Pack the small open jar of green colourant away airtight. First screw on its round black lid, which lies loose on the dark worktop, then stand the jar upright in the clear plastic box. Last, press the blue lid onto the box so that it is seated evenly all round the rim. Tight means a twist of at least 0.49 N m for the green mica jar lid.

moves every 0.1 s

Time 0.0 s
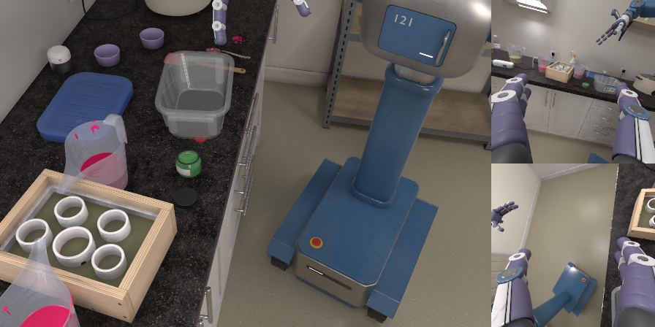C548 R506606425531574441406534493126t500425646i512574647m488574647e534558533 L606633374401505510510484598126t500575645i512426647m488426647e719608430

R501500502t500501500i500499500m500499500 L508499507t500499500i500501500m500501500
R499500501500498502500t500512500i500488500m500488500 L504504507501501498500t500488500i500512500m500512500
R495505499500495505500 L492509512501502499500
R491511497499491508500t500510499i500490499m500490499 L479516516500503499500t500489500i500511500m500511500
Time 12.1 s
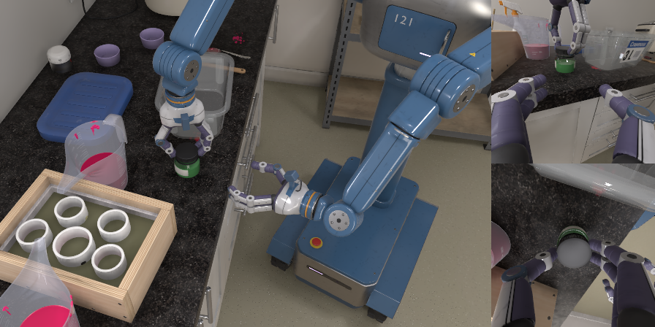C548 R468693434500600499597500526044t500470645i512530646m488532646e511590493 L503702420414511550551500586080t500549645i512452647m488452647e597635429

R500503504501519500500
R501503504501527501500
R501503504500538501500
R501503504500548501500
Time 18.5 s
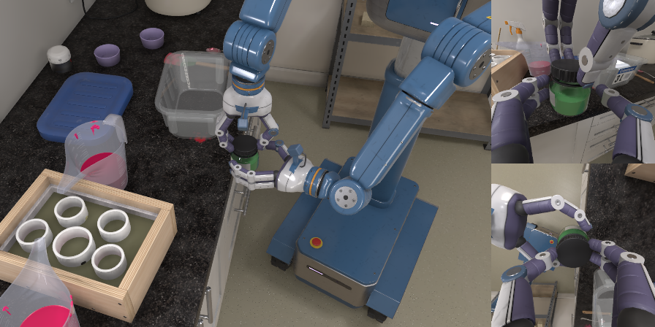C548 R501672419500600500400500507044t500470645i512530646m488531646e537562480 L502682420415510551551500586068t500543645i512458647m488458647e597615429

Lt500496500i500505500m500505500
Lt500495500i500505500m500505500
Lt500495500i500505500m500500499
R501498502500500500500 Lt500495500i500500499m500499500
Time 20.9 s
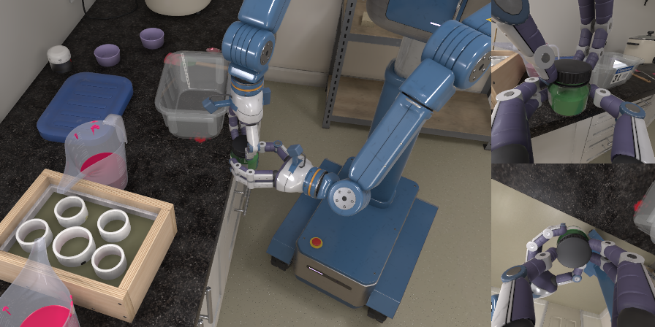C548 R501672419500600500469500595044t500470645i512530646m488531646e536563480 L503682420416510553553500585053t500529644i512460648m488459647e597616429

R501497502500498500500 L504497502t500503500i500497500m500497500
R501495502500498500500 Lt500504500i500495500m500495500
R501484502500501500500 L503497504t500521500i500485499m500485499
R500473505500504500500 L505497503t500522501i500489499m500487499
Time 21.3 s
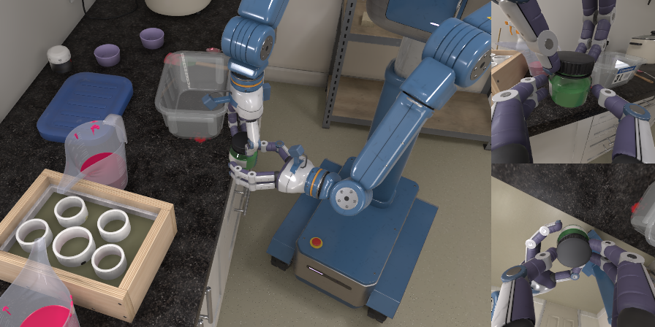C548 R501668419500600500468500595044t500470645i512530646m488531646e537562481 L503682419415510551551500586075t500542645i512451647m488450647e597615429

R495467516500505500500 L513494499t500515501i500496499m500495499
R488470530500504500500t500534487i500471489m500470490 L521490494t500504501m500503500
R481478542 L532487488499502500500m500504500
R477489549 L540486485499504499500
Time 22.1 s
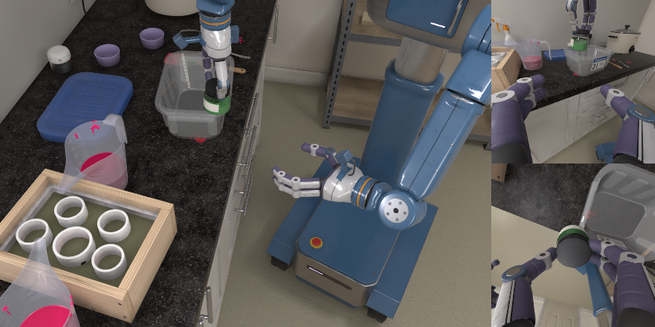C548 R484658452501600499472501596044t500469645i512529646m488531646e519550513 L528676410425519564565500576084t500551646i512450647m488450647e607603420

R474503556 L518494504496510496500
R475503557502501501500 L513495504497508497500
R477502552 L508496504
R481502545
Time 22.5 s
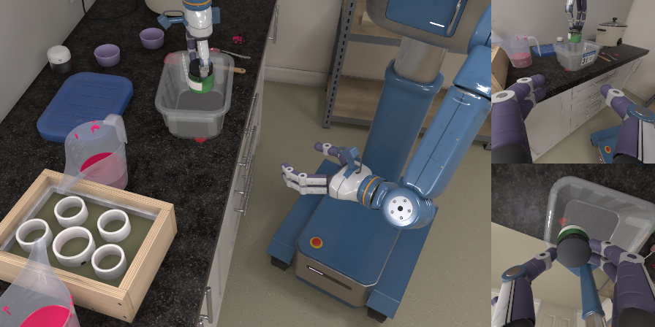C548 R474660472500600499473501596044t500469645i512529646m488531646e503559540 L532675411432524569572500570084t500551646i512450647m488450647e608600418

R487501537
R491500530502501500500
R496499521
hold
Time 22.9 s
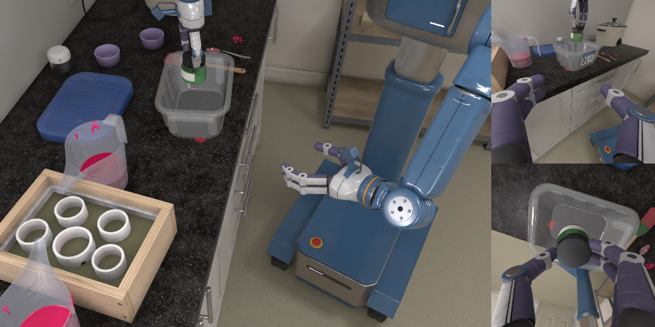C548 R470661479500600500473500596044t500469645i512529646m488531646e497570555 L532675411432524569572500570084t500551646i512450647m488450647e608600418

R502499509
hold
R502501508
R502509508
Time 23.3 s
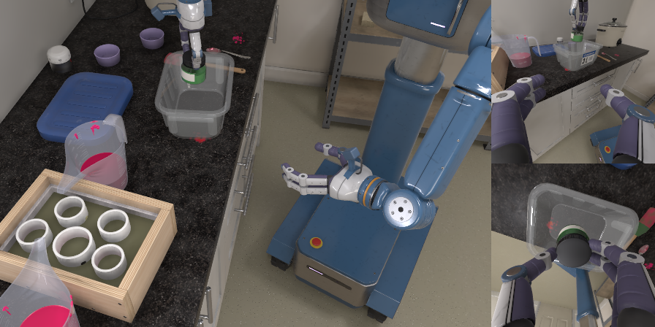C548 R470661479500600500473499596044t500469645i512529646m488531646e497570555 L532675411432524569572500570084t500551646i512450647m488450647e608600419

R502520509501500499500
R502532509
R502539508
R502540508
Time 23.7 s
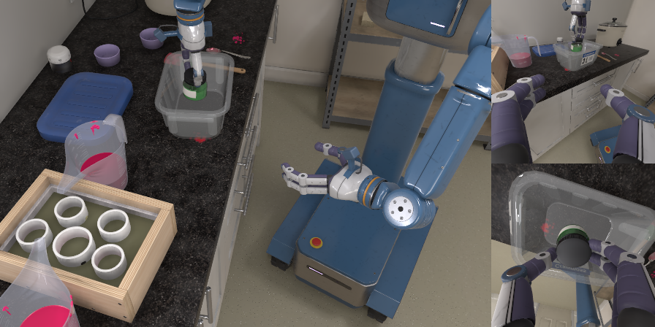C548 R470676480500600501473499596044t500469645i512529646m488531646e494574550 L532675411432524569572500570084t500551646i512450647m488450647e608600419

R502538508
R503533508 L502498503
R503527508
R502519508
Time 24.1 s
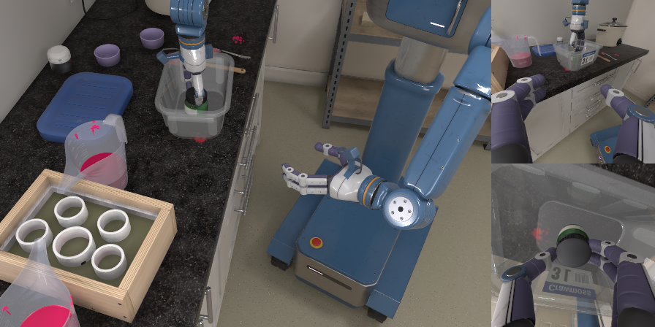C548 R470690480500600501473499596044t500469645i512529646m488531646e491577542 L532675411432524569572500570084t500551646i512450647m488450647e608600418

R502513508500500500500
hold
R503499507
hold
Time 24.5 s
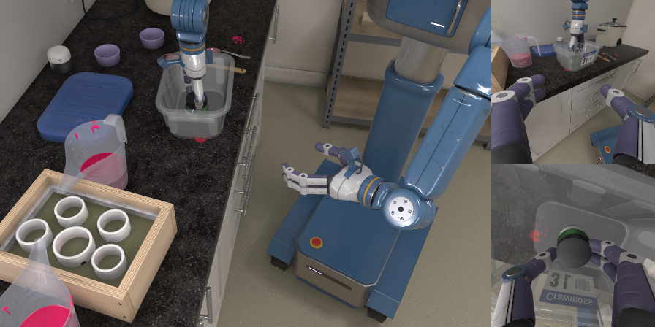C548 R470693480500600501473499596044t500469645i512529646m488531646e491578540 L532675411432524569572500570084t500551646i512450647m488450647e608601418

R503499508
R502499508t500531489i500477493m500475493
Rt500528492i500480494m500478494
Rt500510501i500493501m500493501
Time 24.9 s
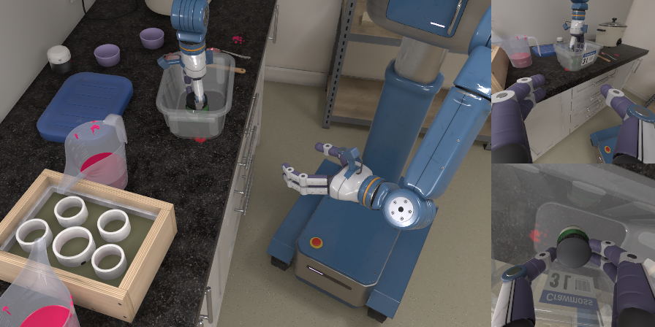C548 R470693480500600501473499596044t500469645i512529646m488531646e491578540 L532675411432524569572500570084t500551646i512450647m488450647e608601418

Rt500485506i500518505m500518505
Rt500463502i500537502m500537502
Rt500458498i500537499m500536499
Rt500472496
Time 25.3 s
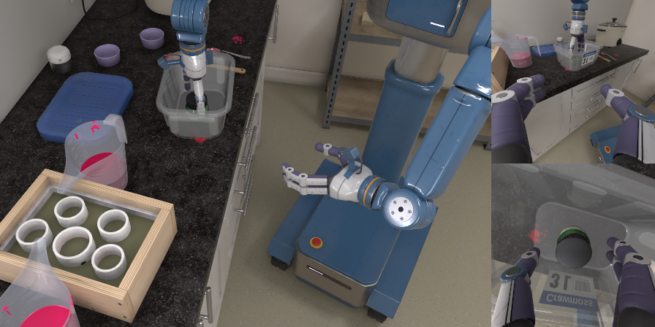C548 R470693480500600501473499596114t500433648i512564649m488564649e491578540 L532675411432524569572500570084t500551646i512450647m488450647e608601418

Rt500487496i500514496m500513496
Rt500494498i500508498m500507498
Rt500498499i500503499m500503499
R502490508500499500500t500511499i500489500m500488500
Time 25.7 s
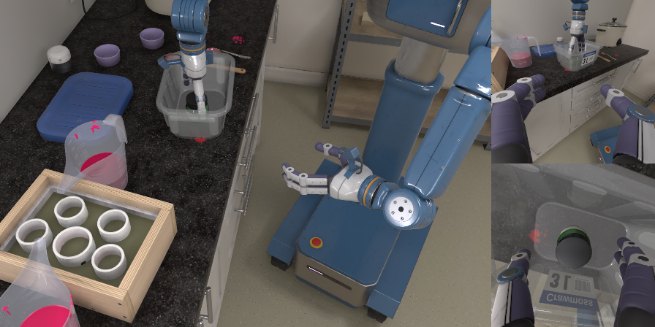C548 R470693480500600501473499596126t500425646i512573647m488573646e491578540 L532675411432524569572500570084t500551646i512450647m488450647e608600418

R500478508501497500500i500488500m500488500
R498464508502495500500t500510499i500490499m500489499
R497452508502493500500t500508499i500490499m500489499
R494451508502490501500t500507500i500489500m500488500
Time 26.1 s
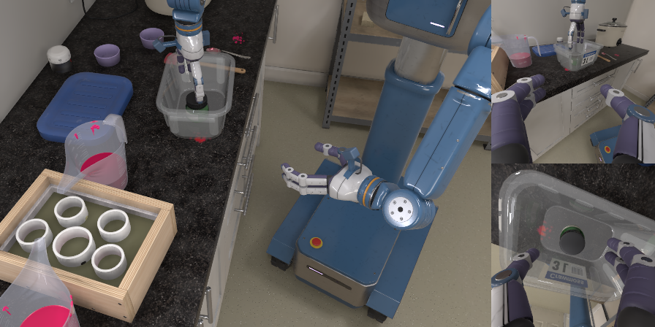C548 R469680479499600502466498594102t500439646i512559647m488558646e493575546 L532675411432524569572500570084t500551646i512450647m488450647e608601418

R487457509503487501500t500506500i500488500m500487500
R480471508504484502500t500506500i500488498m500487496
R475486507504483503500t500507500i500488494m500488491
R474497507504482503500t500508500i500487488m500486485
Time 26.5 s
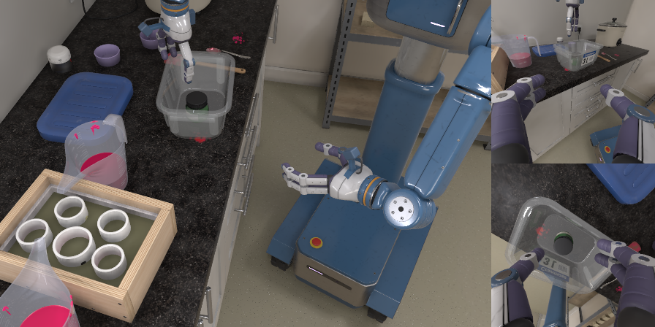C548 R459667480494600506443492582075t500448646i512541643m488538640e496570547 L532675411432524569572500570084t500551646i512450647m488450647e608601418

R474501508504482503500t500509499i500487486m500488488
R474501508503482503500t500509495i500490490m500496493
R474501508503483503500t500510491i500497495m500497498
R474500508503482504500t500510488i500498499
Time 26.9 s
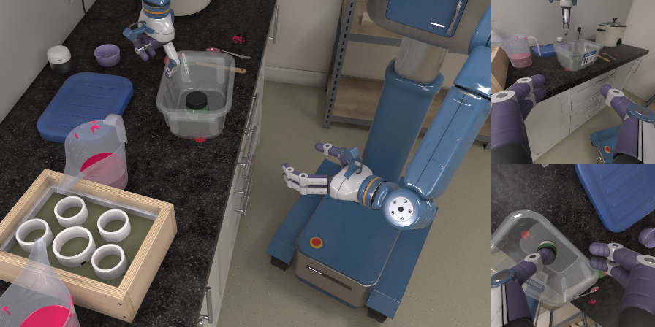C548 R447668480488599508424486564052t500460639i512530631m488530631e495571541 L532675411432524569572500570084t500551646i512450647m488450647e608600418

R474501508503482504500t500512488
R474502508503482504500t500509496i500497499m500497499
R474505507504483504500t500508502i500491497m500491497
R473514507504483504500t500497502i500499500m500499500
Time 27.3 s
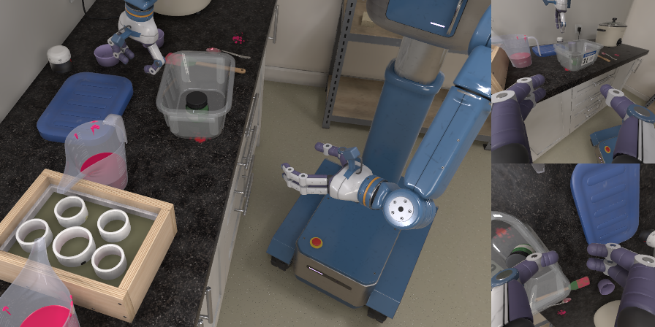C548 R434671481481598508411479541036t500472634i512525629m488525629e493573537 L532675411432524569572500570084t500551646i512450647m488450647e608600418

R473526507503484505500t500498497
R474536508502486506500t500502495i500506501m500506501
R477543508502489506500t500511493i500498498m500498498
R482543507501492505500t500501499i500501500m500501500
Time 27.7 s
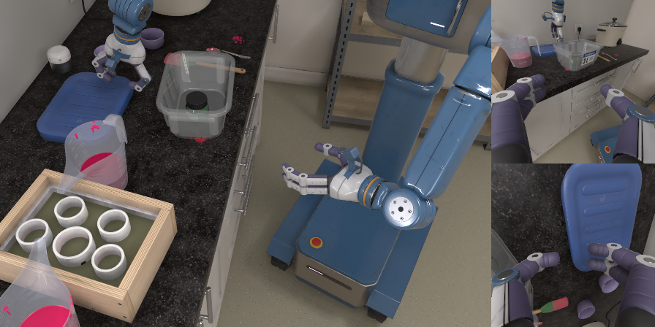C548 R423687482473596507407472522034t500475628i512527630m488527629e490581529 L532675411432524569571500570084t500551646i512450647m488450647e608600418

R486539506501494504500
R490530506501495504500
R494522506500496503500
R498512506500498502500
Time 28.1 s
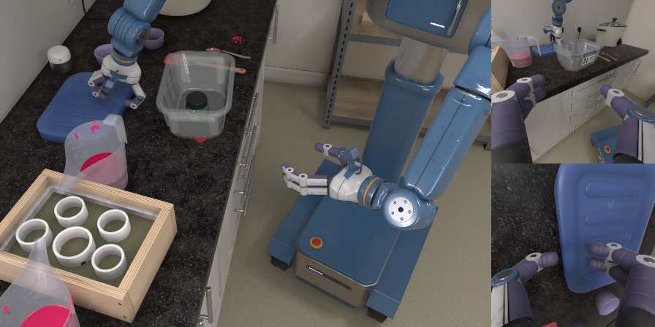C548 R418699481469595505406468515040t500471629i512528630m488528630e488590521 L532675410432524569571500570084t500551646i512450647m488450647e608600418

hold
hold
hold
R503498506
R504505507500501501500
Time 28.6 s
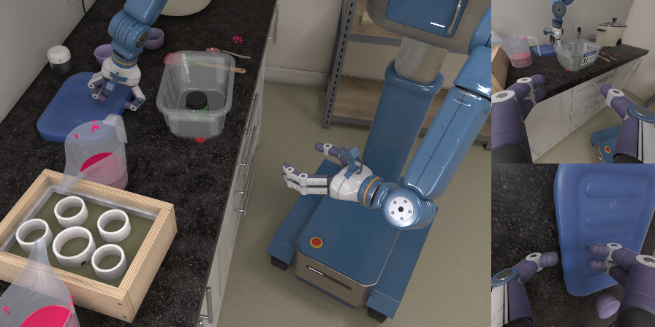C548 R417701481468595505407468515040t500471629i512528630m488528630e488591520 L532675411432524569572500570084t500551646i512450647m488450647e608600418

R505512507
R505515507
R504512505
R504506506
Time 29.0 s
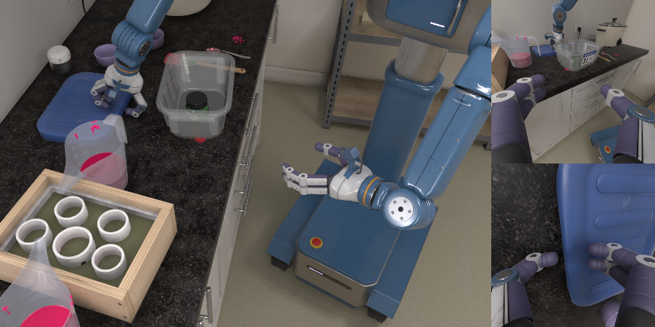C548 R418706482468595505407467515040t500471629i512528630m488528630e487595517 L532675411432524569572500570084t500551646i512450647m488450647e608600418

R504500506
hold
hold
R504499506t500504500i500495500m500495500
R504498506
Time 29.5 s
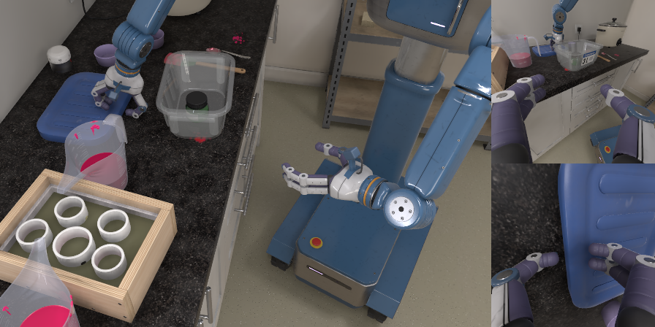C548 R418707482468595505407467515039t500472629i512528630m488528630e487595517 L532675411432524569572500570084t500551646i512450647m488450647e608601418

Rt500504500
Rt500503500i500495500m500495500
Ri500495500
R504499506501501500500m500495500
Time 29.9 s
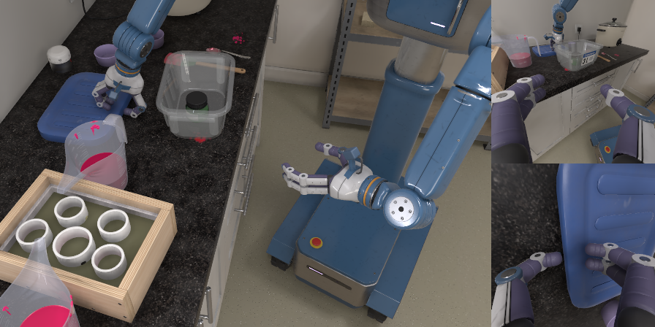C548 R418707482467594505407467515031t500476629i512524630m488524630e487595517 L532675411432524569572500570084t500551646i512450647m488450647e608601418

Rt500502500i500495500
Rt500503501m500496501
Rt500503500i500496501m500496501
Rt500499500i500496501m500496501
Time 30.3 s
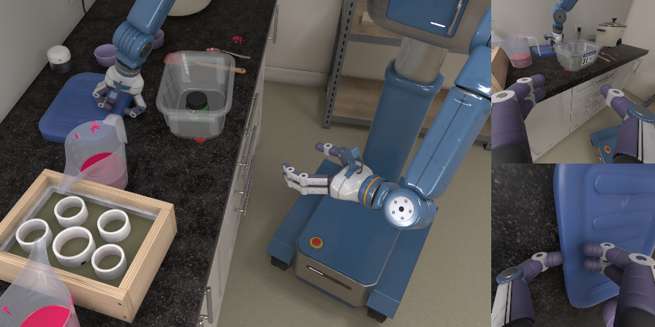C548 R418707481467594505407467515025t500478630i512520630m488521630e487595517 L532675411432524569572500570084t500551646i512450647m488450647e608601418

Ri500496500m500495500
Ri500495500m500498500
Rt500503499i500499500
Rt500506498i500498499m500497499
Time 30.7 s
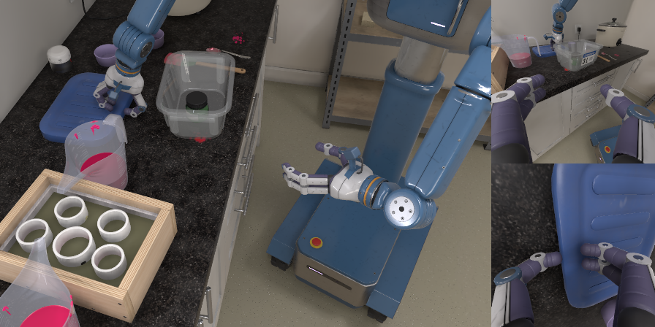C548 R418707481467594505407467515025t500477630i512518630m488519630e487595517 L532675411432524569572500570084t500551646i512450647m488450647e608601418

Rt500509496i500496498m500495498
R503500507i500495498
Rt500507497i500495499m500495499
R503499507
R503498507
Rt500504499i500497500m500498500
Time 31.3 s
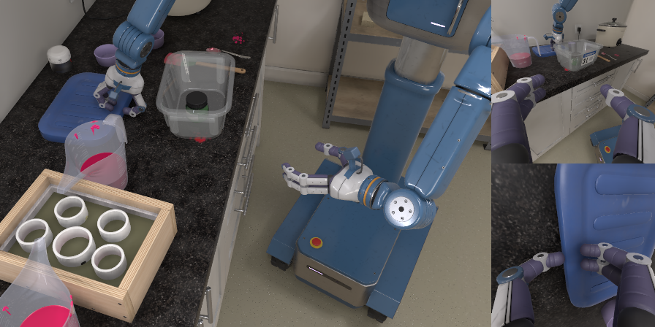C548 R418707481467594505407467515020t500480629i512517629m488517629e487595517 L532675411432524569572500570084t500551646i512450647m488450647e608601418

R503497507t500502499i500498500m500499500
hold
R503495507
R503492506
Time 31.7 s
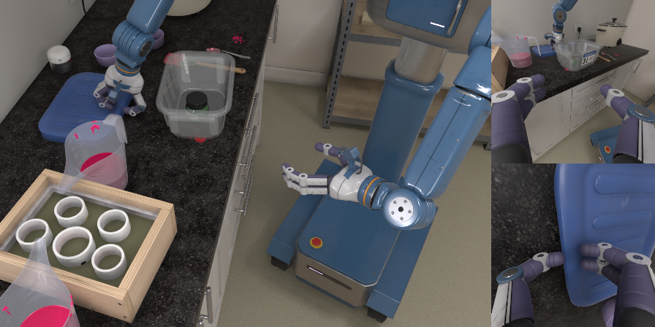C548 R418706482468594505407467515019t500480629i512517630m488517629e487594517 L532675411432524569572500570084t500551646i512450647m488450647e608600418

R503487506t500503499i500497500m500498500
R503481506t500503499m500498500
R502473507t500503499i500498500m500498500
R501467507t500503499i500498499m500497499
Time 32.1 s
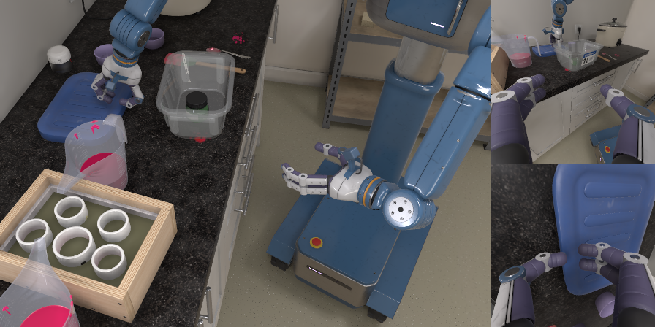C548 R417698482467594505407467515014t500484628i512514630m488515629e488590521 L532675411432524569572500570084t500551646i512450647m488450647e608600418

R507465508t500503499i500497499
R513466508501500500500t500503502i500496501m500497501
R516471508501499500500t500503502m500497502
R514479507t500503502i500497502m500497502
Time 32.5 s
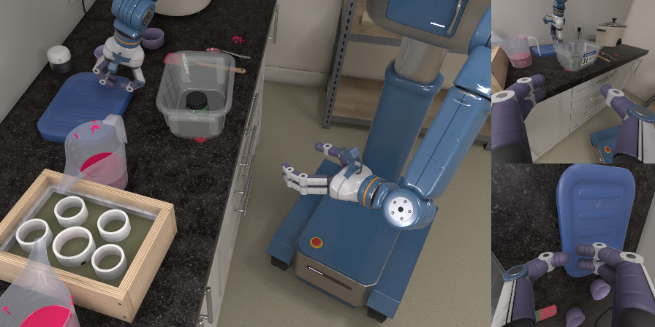C548 R421686482467594504407467514007t500487629i512510630m488512630e489583530 L532675411432524570572500570084t500551646i512450647m488450647e608601418

R508490507t500504501i500496501m500496501
Rt500504500i500495500m500495500
Rt500504500i500495500m500495500
R502500506t500491500i500510500m500509500
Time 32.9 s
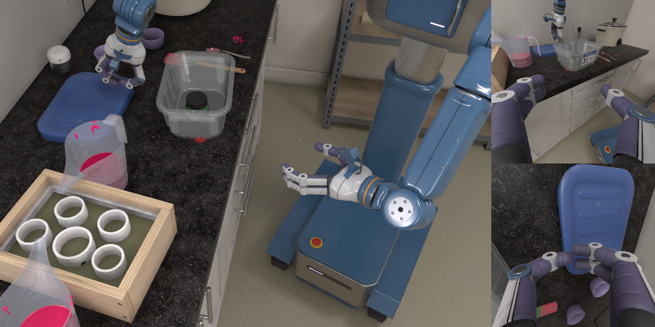C548 R422685482467594505407467514000t500491630i512506631m488507631e489581531 L532675411432524569572500570084t500551646i512450647m488450647e608601418

R502505506t500480501i500520500m500520500
R500510506t500480501i500520500m500520500
R499513506i500514500
R499514506
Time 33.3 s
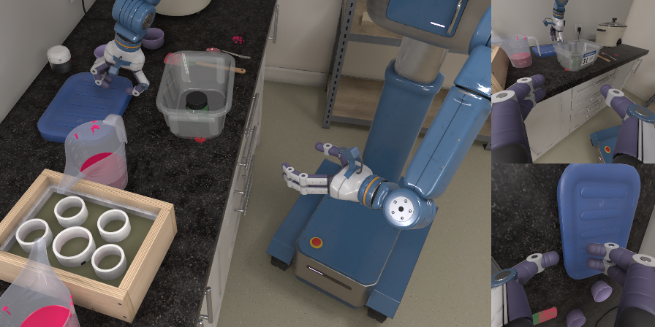C548 R420690482467594505407467514038t500471631i512526631m488527631e489584528 L532675411432524569572500570084t500551646i512450647m488450647e608600418

R499514506
R499514506
R499513506500501501500t500501499
R500513506t500501499
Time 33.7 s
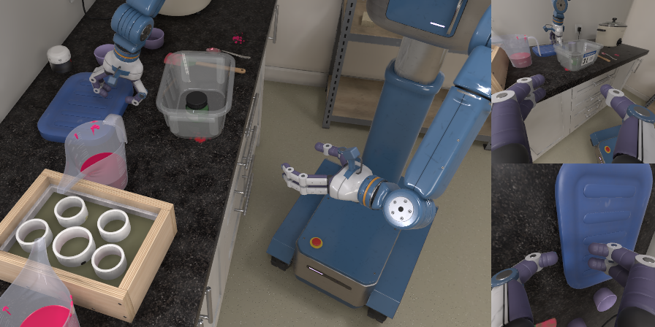C548 R419697482467594505407467514040t500471630i512528631m488528631e488588523 L532675411432524569572500570084t500551646i512450647m488450647e608600418

R500513506
R500513506501501500500
R501513506
R504513505
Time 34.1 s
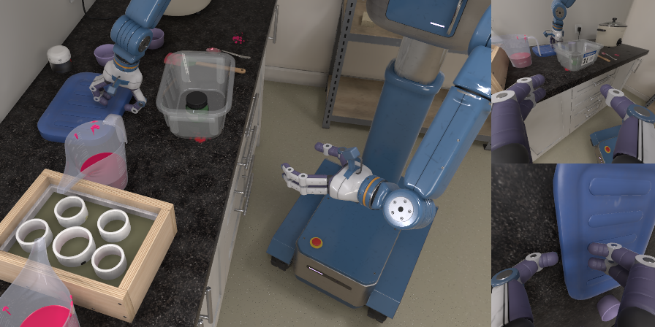C548 R417704482467594506407467515040t500471630i512528631m488528631e487593519 L532675411432524569572500570084t500551646i512450647m488450647e608600418

R505512506
R505509506
R504503506
hold
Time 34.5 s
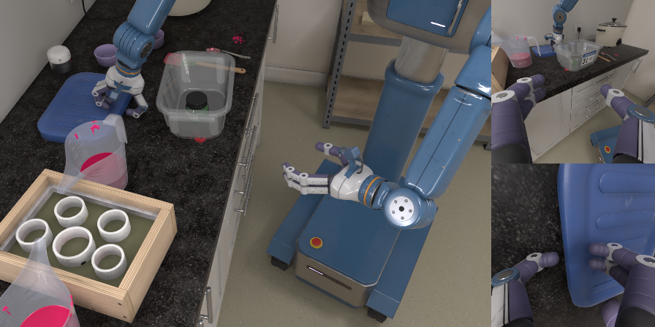C548 R418707482467594505407467515040t500472629i512529631m488529631e487595517 L532675411432524569572500570084t500551646i512450647m488450647e608600418

Rt500499500
R503500506
Rt500504501i500495500m500495500
R504500506t500504501
R504499506t500504500i500495500m500495500
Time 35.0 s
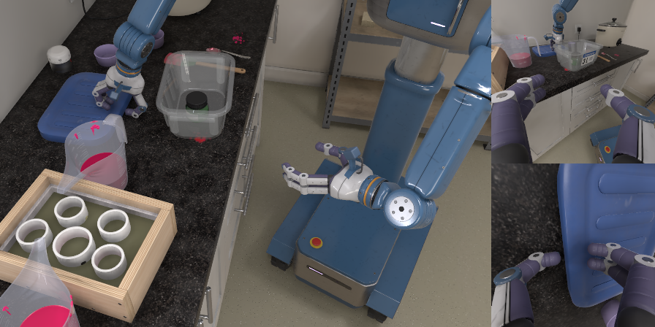C548 R418707482467594505407467515034t500475630i512526631m488526631e487595517 L532675411432524569572500570084t500551646i512450647m488450647e608601418

Rt500503500i500495500m500495500
Ri500495500m500495500
Ri500495500m500495500
Rt500496500i500495500m500495500
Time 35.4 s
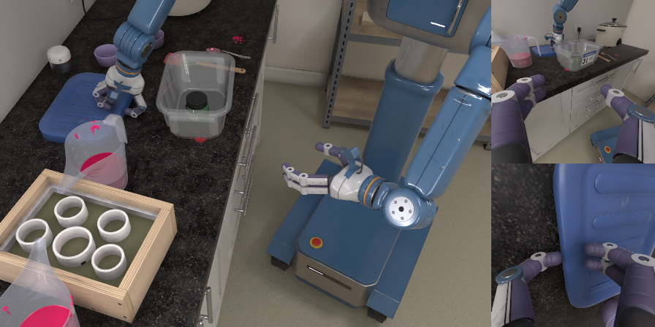C548 R418707482467594505407466515029t500477630i512523630m488523630e487595517 L532675411432524569572500570084t500551646i512450647m488450647e608601418

Ri500495500m500495500
Ri500495500m500495500
Rt500502499i500499500m500499500
Rt500506498i500498499m500498499
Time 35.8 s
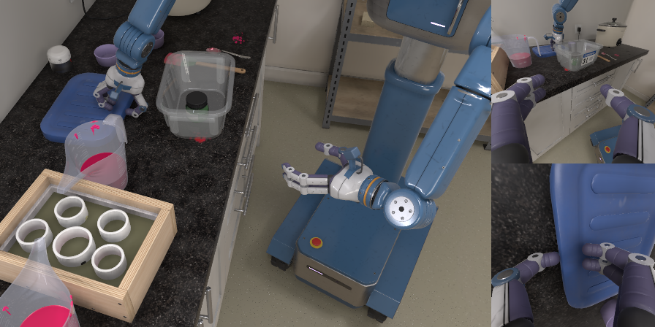C548 R418707482467594505407466515029t500474629i512520630m488520630e487595517 L532675411432524569572500570084t500551646i512450647m488450647e608601418

Rt500509497i500496499m500497499
Rt500509497i500495499m500495499
Ri500495499m500495499
Rt500506497i500495499m500495499
Rt500506498
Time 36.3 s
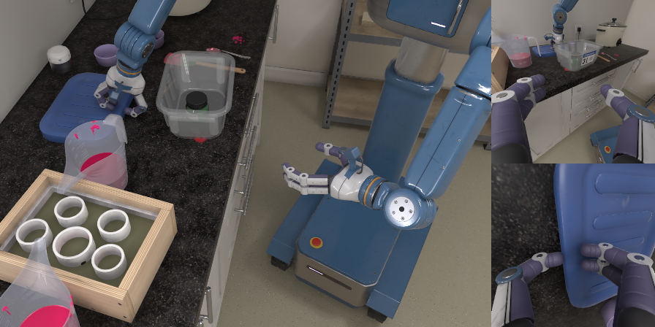C548 R418707482467594505407466515021t500479628i512517628m488517628e487595517 L532675411432524569572500570084t500551646i512450647m488450647e608601418

R503499507m500496500
Rt500506498i500496500
Rt500505498
R503499507t500503499i500498501m500498501
Rt500502499
R503499507
hold
Rm500498500
R504499507
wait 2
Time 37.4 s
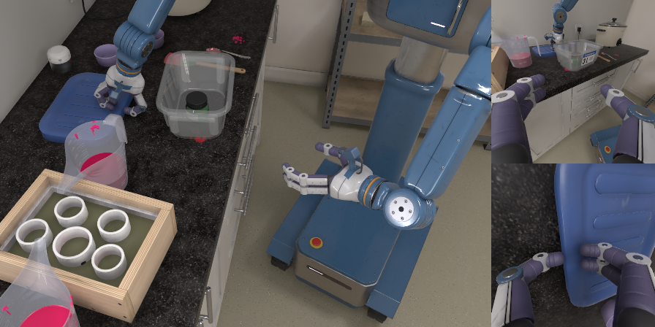C548 R418707482467594505407467515020t500480629i512517629m488517629e487595517 L532675411432524569572500570084t500551646i512450647m488450647e608601418

hold
R503498506
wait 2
R504497507
hold
R503496507t500503499i500497499m500497499
